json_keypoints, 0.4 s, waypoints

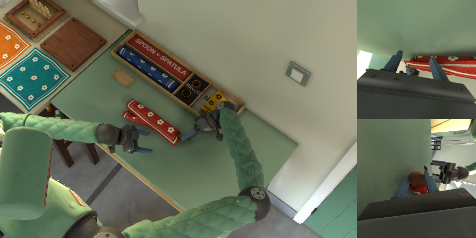R 692 -51 39, -79 37 -48, -51 2 86, 40. L 574 63 38, 58 -51 -63, 66 75 0, 70. Base. Camera 16 -562 1809, 36 30 -88, 64 -77 0
{"right": {"points": [787.2, -95.4, 97.1, 707.4, -51.2, 13.7, 676.8, -50.1, 64.9]}, "left": {"points": [503.8, 123.8, 113.9, 603.4, 96.7, 37.8, 543.8, 28.9, 37.5]}, "base": [0.0, 0.0, 0.000]}

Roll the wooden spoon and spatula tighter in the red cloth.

{"right": {"points": [786.6, -95.9, 98.3, 704.4, -51.8, 18.7, 678.7, -50.7, 61.6]}, "left": {"points": [507.5, 180.6, 137.3, 594.5, 132.7, 58.9, 530.5, 84.2, 58.7]}, "base": [0.0, -0.1, -0.001]}
